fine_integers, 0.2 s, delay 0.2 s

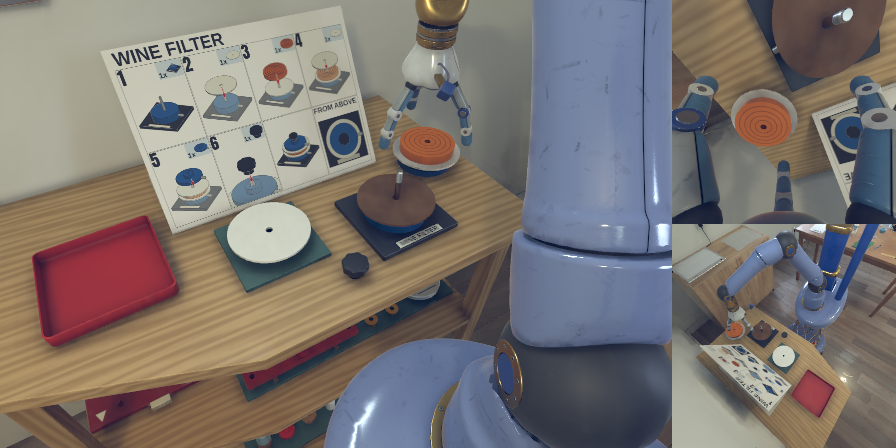R 465 -312 124, 1 -1 -100, 91 41 1, 142, tips 0 -82 147, 71 41 147, -72 41 147. Base. Camera 64 228 526, 54 -46 -70, -65 -76 0
46547,-31171,12439,17030,26222,32,14210,0,-8199,14661,7121,4104,14654,-7165,4088,14683,0,0,0

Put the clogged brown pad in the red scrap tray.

42639,-22948,13475,17082,26307,62,14210,0,-8188,14667,7132,4114,14659,-7150,4075,14697,14,2,-1
